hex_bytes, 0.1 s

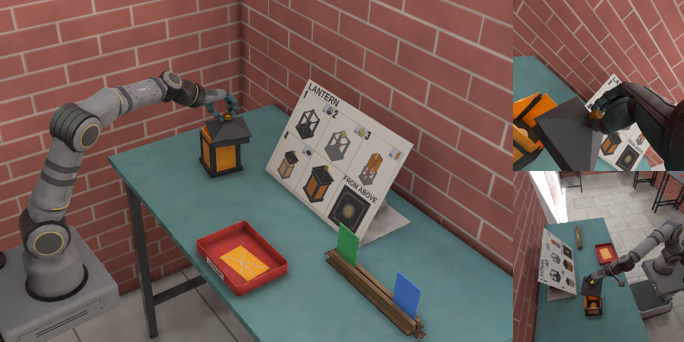R -89 891 1552, 32 93 17, 82 -37 45, 16, tips 13 26 105, 18 52 105, 3 57 105. Base. Camera 1101, 0 57 82, 100 0 0

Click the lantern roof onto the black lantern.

88D80C81E8098227A6FB2800800800800800800800800800800800800
